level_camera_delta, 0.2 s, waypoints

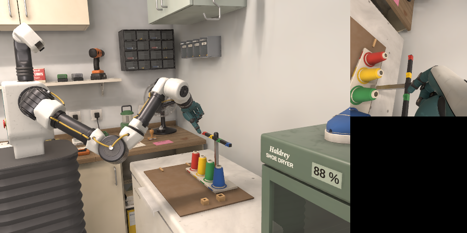R 82 276 1178, 47 88 2, 1 -3 100, 37, tips 15 11 125, 15 83 126, 6 43 75, -10 40 66, -22 39 59. Base. Camera 545, -1 19 98, 100 4 0

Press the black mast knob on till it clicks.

R482501481500500501506t500496500i500504500m500500500r500500500l501500499 B500500500
